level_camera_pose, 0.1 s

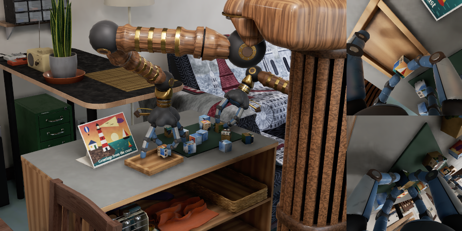R 233 812 2239, -55 77 -33, -65 -64 -40, 37, tips 0 -29 178, 29 0 178, 0 28 177, -29 0 178. L -37 800 1917, 0 100 1, -71 -1 70, 33, tips 0 25 163, 116 0 176, 0 -28 163, -116 0 177. Base. Camera 857, 0 33 95, 100 0 0
R558703810445577467435436460037t500500500i500500500m500500500r500500500 L491700729500600501429499570033t500500500i500500500m500500500r500500500 B500500500

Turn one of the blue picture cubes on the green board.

R558703810445577467434436460032t500503502i502500501m500498501r497500501 L491702729500600501429499570018t500494496m500509495
